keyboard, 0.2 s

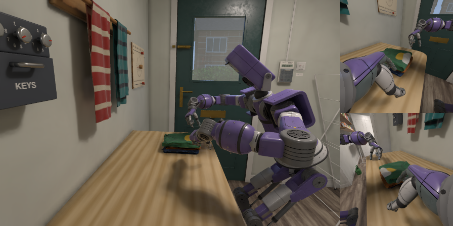R 187 351 1205, 35 79 -49, -71 -11 -69, 45, tips 15 5 125, 16 86 125, 6 43 75, -10 40 66. L 178 350 860, 40 79 46, 64 11 -76, 41, tips 16 -8 124, 15 -85 125, 6 -44 74, -10 -41 66. Base. Camera 449, 0 21 98, 100 -2 0

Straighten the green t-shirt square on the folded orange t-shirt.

R> s11 k2 e3 l3 x6 thumb -1 3 0 index -1 -3 0 L> d1 w11 i2 q3 l3 x17 thumb 0 -9 0 index 0 8 -1 middle 0 0 -2 ring 0 0 -1
